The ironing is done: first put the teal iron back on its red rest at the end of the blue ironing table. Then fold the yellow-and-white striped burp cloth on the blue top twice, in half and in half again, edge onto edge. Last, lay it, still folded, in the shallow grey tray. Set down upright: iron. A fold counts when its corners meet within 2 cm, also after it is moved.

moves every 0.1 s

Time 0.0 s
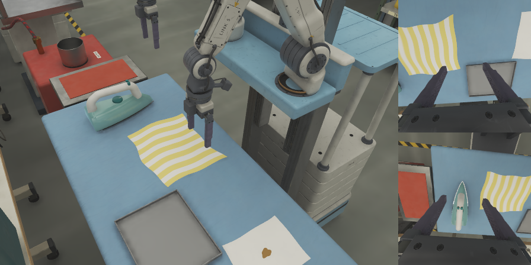C545 R452657529500600500553500415080e505543531 L495675423500600500553500415080e534551439

hold
R496502498
R490506494500500501500
R479511488
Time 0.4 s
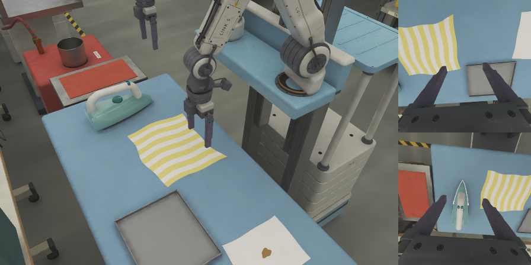C545 R450658528500600500553500415080e503543531 L495675423500600500553500415080e534551439

R469517482501500502500
R460521477501501503500
R456524474501501504500
R454525473500501504500
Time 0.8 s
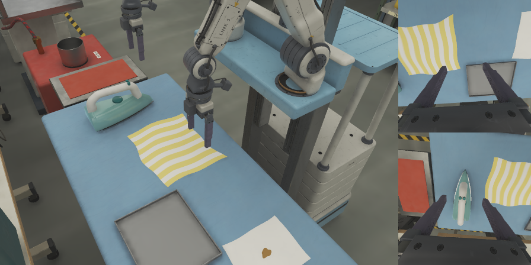C545 R436665520497600501552503415080e490547528 L495675423500600500553500415080e534551439

R454525473500501504500
R455525473500500504500
R457523474501500504500
R463519479
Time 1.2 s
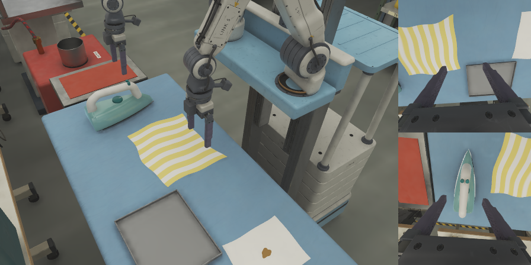C545 R421674511493600502552506415080e475555522 L495675423500600500553500415080e534551439

R472515484500501503500
R482509490
hold
hold
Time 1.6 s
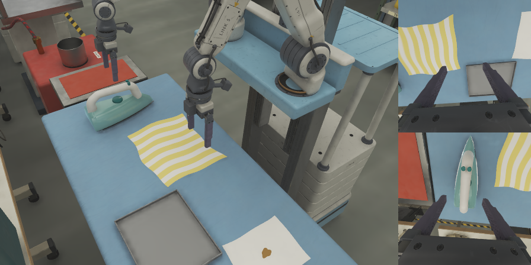C545 R414677508491600502551507414080e469560519 L495675423500600500553500415080e534551439

hold
R500502500
R500510501500499500500
R499521501500499500495
R499534501
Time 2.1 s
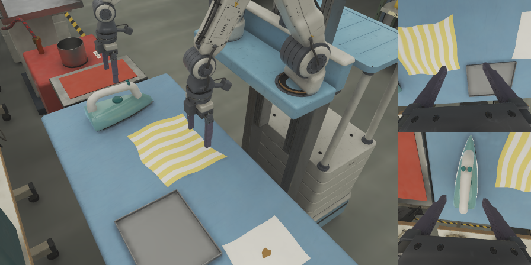C545 R414680508490600502552507415075e468561519 L495675423500600500553500415080e534551439

R498542501501499500488
R497544501
R496541501500499500492
R497535501
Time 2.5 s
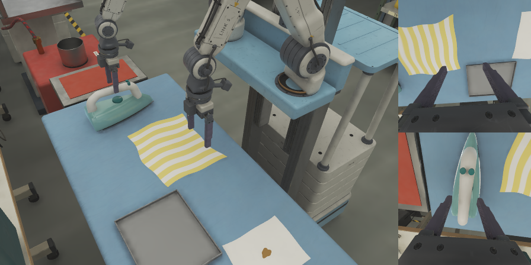C545 R413694508491600503553507415055e459570517 L495675423500600500553500415080e534551439

R498529501
R499518500
R499509500
hold
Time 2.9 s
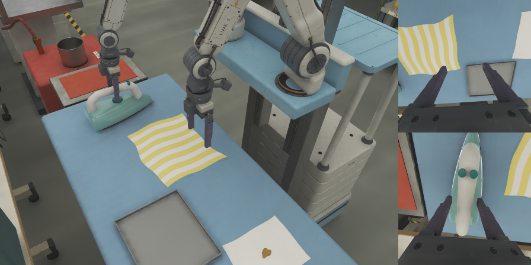C545 R413702508491600502553507415055e455575516 L495675423500600500553500415080e534551439

hold
hold
R500499500500500500460
R500499500500501501460
R500499500500501501460
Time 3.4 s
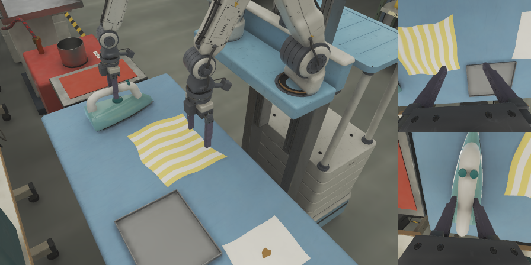C545 R413702508490600502553507415029e455575516 L495675423500600500553500415080e534551439

R500499500500500500471
R500499500500500500500
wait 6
R500498500
hold
hold
R500488501
R498478504
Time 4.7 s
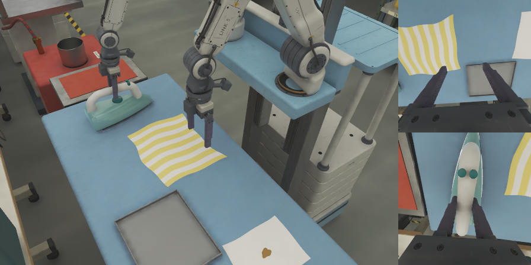C545 R413702508490599502552507415029e455575516 L495675423500600500553500415080e534551439

R494467510500500500500
R489464517
R486469522
R486480522
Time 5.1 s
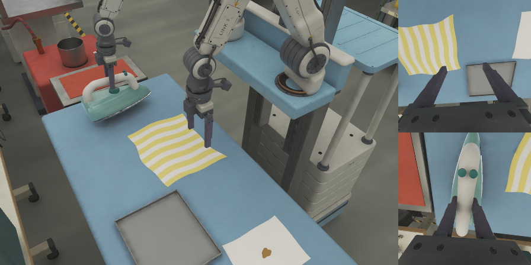C545 R410692513490600502552507415029e459570520 L495675423500600500553500415080e534551439

R490489516
hold
hold
hold
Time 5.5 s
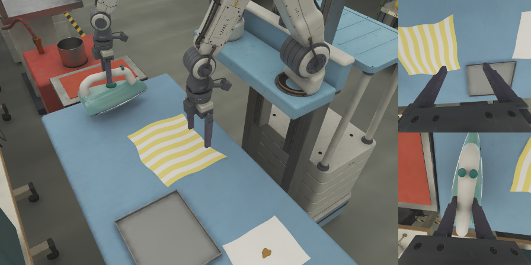C545 R407690517490599502552507415029e459569523 L495675423500600500553500415080e534551439

R496496507
R490495517
R481495531
R474495541
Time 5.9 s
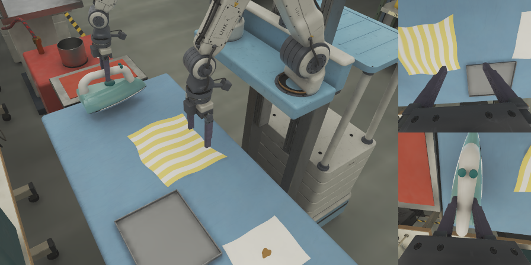C545 R404690522490600502552507415029e457570525 L495675423500600500553500415080e534551439

R469495548
R467495551
R467495553
R467495554
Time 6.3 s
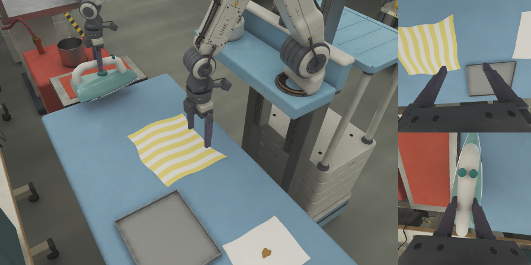C545 R393690539491600502553507415029e453576535 L495675423500600500553500415080e534551439

R466495554
R466495554
R465495553
R467496551
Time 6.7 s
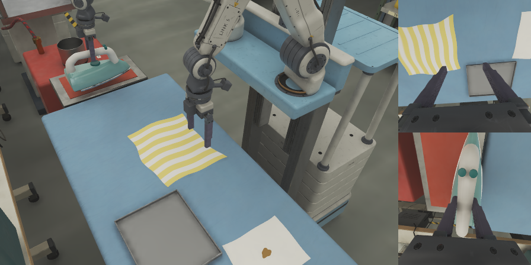C545 R382690558491600502553506415029e448586545 L495675423500600500553500415080e534551439

R471503544
R478511533
R487518519
R494519508
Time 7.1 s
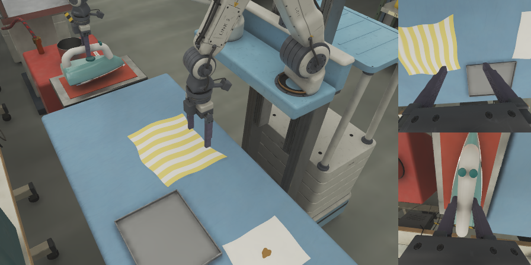C545 R374694571491600502552507415029e444599552 L495675423500600500553500415080e534551439

R498515502
R500510500
R500506500
R500504500
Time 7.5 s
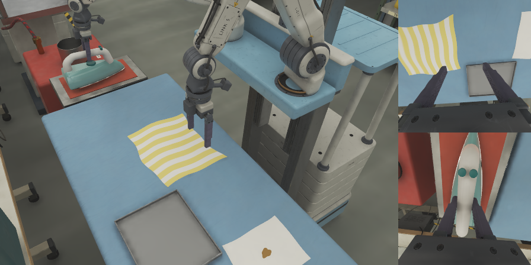C545 R373700571490599502552507415029e443603553 L495675423500600500553500415080e534551439

R501503499
R501501499500500500500
R501499500
hold
hold
R500496500
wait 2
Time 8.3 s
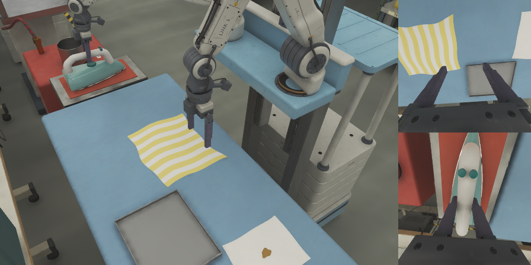C545 R373701571490600503552507415029e442604553 L495675423500600500553500415080e533551439

hold
R501496500
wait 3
R500496500500500500531
R500499500
hold
